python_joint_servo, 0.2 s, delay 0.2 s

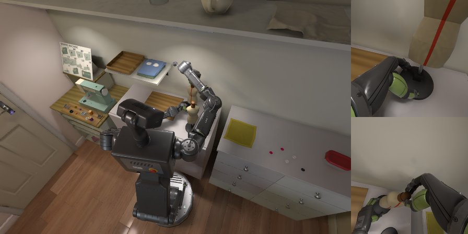R joints 92 22 -68 72 47 -104 71, 629 -175 320, -1 0 -100, 83 -56 0, 20, tips 14 29 124, 23 64 126, 6 63 125, -10 43 55, -22 42 51. L joints 47 -1 -66 59 -1 -34 107, 618 -148 27, 25 -69 -67, -96 -26 -9, 66, tips 16 -6 124, 24 -87 125, 6 -87 125, -10 -40 66, -21 -39 60. Torso joints 479. Base. Camera -318 -268 1147, 58 16 -80, 17 -98 -7
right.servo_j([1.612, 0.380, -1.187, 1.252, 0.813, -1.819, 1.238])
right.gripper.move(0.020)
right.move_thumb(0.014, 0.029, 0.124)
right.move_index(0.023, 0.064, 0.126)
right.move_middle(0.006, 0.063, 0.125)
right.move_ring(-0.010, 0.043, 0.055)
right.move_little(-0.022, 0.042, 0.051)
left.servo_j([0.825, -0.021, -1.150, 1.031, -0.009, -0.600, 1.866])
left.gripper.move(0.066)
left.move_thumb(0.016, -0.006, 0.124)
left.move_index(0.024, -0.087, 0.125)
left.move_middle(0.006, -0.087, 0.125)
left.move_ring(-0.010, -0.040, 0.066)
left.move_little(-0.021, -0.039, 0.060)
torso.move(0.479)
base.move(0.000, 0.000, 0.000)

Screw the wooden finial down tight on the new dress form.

right.servo_j([1.570, 0.488, -1.122, 1.335, 0.929, -1.619, 0.864])
right.gripper.move(0.027)
right.move_thumb(0.014, 0.024, 0.124)
right.move_index(0.024, 0.068, 0.126)
right.move_middle(0.006, 0.068, 0.125)
right.move_ring(-0.010, 0.044, 0.055)
left.servo_j([0.819, -0.025, -1.155, 1.009, -0.011, -0.597, 1.866])
left.gripper.move(0.051)
left.move_thumb(0.009, -0.011, 0.124)
left.move_middle(0.004, -0.082, 0.125)
